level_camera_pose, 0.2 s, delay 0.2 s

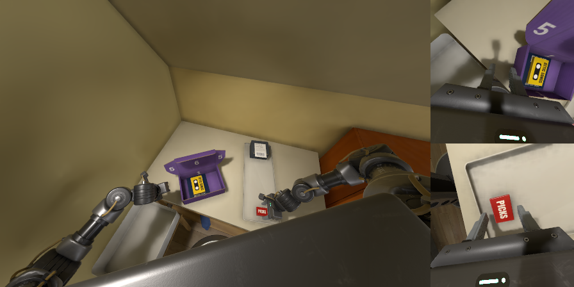R 267 836 202, -22 97 3, 14 0 99, 64. L -273 739 287, 0 90 44, 95 -14 29, 30. Base. Camera 876, 0 78 63, 100 0 0
R567709300478597503514500599064 L432685322500590544595486529030 B500500500

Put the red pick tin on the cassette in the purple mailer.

R566713301 L432684322
